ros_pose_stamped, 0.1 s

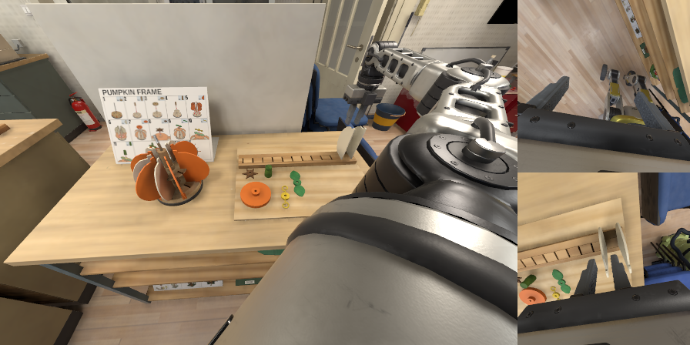R 232 -737 189, 0 0 -100, -71 -71 0, 24. L 280 250 302, 0 0 -100, 0 -100 0, 110. Base. Head -48 45. Camera 94 -60 509, 47 -52 -71, -74 -67 0
right_pose: {position: {x: 0.2322, y: -0.7371, z: 0.1888}, orientation: {x: -0.924, y: 0.383, z: -0.001, w: 0.001}}
right_gripper: {position: 0.0242}
left_pose: {position: {x: 0.2797, y: 0.2495, z: 0.3020}, orientation: {x: -1.000, y: 0.000, z: 0.000, w: 0.000}}
left_gripper: {position: 0.1100}
base: {forward: 0.0000, left: 0.0000, turn_left: 0.000}
head: {pan: -0.836, tilt: 0.787}

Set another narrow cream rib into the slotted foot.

right_pose: {position: {x: 0.2336, y: -0.7372, z: 0.1728}, orientation: {x: -0.924, y: 0.382, z: -0.001, w: 0.001}}
